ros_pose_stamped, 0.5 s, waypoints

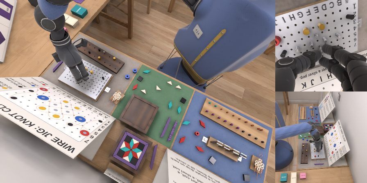R 818 -93 57, 10 24 -97, -22 95 21, 0, tips 0 -10 177, 15 10 179, -15 6 177. Base. Camera 757 255 634, -22 -26 -94, -86 50 6
pose: {position: {x: 0.8180, y: -0.0935, z: 0.0571}, orientation: {x: -0.104, y: 0.986, z: 0.113, w: 0.063}}
gripper: {position: 0.0000}
thumb: {thumb_x: 0.0000, thumb_y: -0.0099, thumb_z: 0.1766}
index: {index_x: 0.0152, index_y: 0.0102, index_z: 0.1790}
middle: {middle_x: -0.0152, middle_y: 0.0058, middle_z: 0.1769}
base: {forward: 0.0000, left: 0.0000, turn_left: 0.000}

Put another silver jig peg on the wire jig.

pose: {position: {x: 0.8181, y: -0.0938, z: 0.0524}, orientation: {x: -0.104, y: 0.986, z: 0.113, w: 0.063}}
thumb: {thumb_x: 0.0000, thumb_y: -0.0058, thumb_z: 0.1751}
index: {index_x: 0.0152, index_y: 0.0035, index_z: 0.1766}
middle: {middle_x: -0.0152, middle_y: 0.0051, middle_z: 0.1770}
